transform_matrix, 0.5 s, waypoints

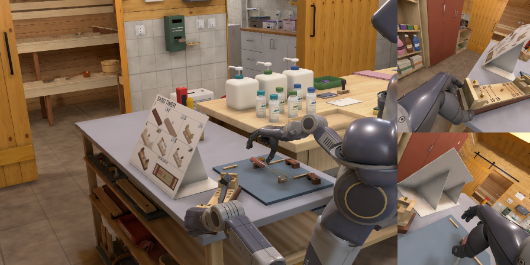R 572 -464 907, 47 -6 -88, 87 -14 47, 69, tips 15 5 125, 24 89 126, 7 89 126, -10 40 66, -21 39 59. L 571 -72 827, 16 -75 -64, -98 -20 0, 34, tips 16 -13 124, 16 -80 125, 6 -43 69, -10 -40 61, -21 -40 55. Base. Camera -52 979 1494, 49 -82 -31, -86 -50 -5
right matrix: 0.149 0.871 0.469 0.572 0.989 -0.140 -0.055 -0.464 0.018 0.472 -0.882 0.907; gripper: 0.069; thumb: 0.015 0.005 0.125; index: 0.024 0.089 0.126; middle: 0.007 0.089 0.126; ring: -0.010 0.040 0.066; little: -0.021 0.039 0.059
left matrix: 0.129 -0.979 0.155 0.571 -0.630 -0.202 -0.750 -0.072 0.766 -0.001 -0.643 0.827; gripper: 0.034; thumb: 0.016 -0.013 0.124; index: 0.016 -0.080 0.125; middle: 0.006 -0.043 0.069; ring: -0.010 -0.040 0.061; little: -0.021 -0.040 0.055
base: 0.000 0.000 0.000

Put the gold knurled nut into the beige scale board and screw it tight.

right matrix: 0.286 0.943 0.172 0.605 0.958 -0.287 -0.016 -0.569 0.034 0.169 -0.985 0.893; thumb: 0.015 0.004 0.125; little: -0.021 0.039 0.060
left matrix: 0.129 -0.979 0.155 0.571 -0.630 -0.202 -0.750 -0.072 0.766 -0.001 -0.643 0.826; gripper: 0.019; thumb: 0.016 -0.034 0.121; index: 0.017 -0.059 0.122; middle: 0.006 -0.043 0.065; ring: -0.010 -0.041 0.057; little: -0.021 -0.040 0.052
